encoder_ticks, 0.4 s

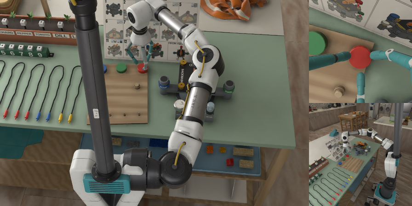R joints 121 21 -109 64 -71 86 -39, 707 -61 51, 0 0 -100, -20 -98 0, 40, tips 0 -26 199, 23 13 200, -22 14 199. Torso joints 176. Base. Camera -455 -190 1411, 57 4 -82, 4 -100 -2
3419,2288,811,2771,1243,3025,1602,40,0,-26,199,23,13,200,-22,14,199,176,0,0,2048

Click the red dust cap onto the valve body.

3406,2291,808,2780,1234,3008,1608,57,0,-35,199,31,18,200,-30,18,199,176,0,0,2048
